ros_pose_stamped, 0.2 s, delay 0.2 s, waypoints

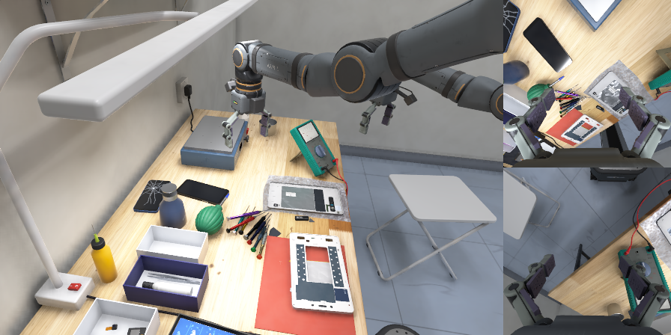R 532 -217 889, 0 0 -100, 0 100 0, 106. L 642 217 920, 0 0 -100, 0 -100 0, 106. Camera 21 672 1344, 66 -51 -55, -59 -81 4
right_pose: {position: {x: 0.5319, y: -0.2168, z: 0.8892}, orientation: {x: 0.000, y: -1.000, z: 0.000, w: 0.001}}
right_gripper: {position: 0.1060}
left_pose: {position: {x: 0.6415, y: 0.2167, z: 0.9204}, orientation: {x: -1.000, y: 0.000, z: 0.001, w: 0.000}}
left_gripper: {position: 0.1060}

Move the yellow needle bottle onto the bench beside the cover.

right_pose: {position: {x: 0.5367, y: -0.2018, z: 0.8942}, orientation: {x: -0.035, y: -0.999, z: -0.022, w: -0.001}}
right_gripper: {position: 0.0980}
left_pose: {position: {x: 0.6393, y: 0.2307, z: 0.9204}, orientation: {x: -1.000, y: 0.000, z: 0.001, w: 0.000}}
left_gripper: {position: 0.0980}
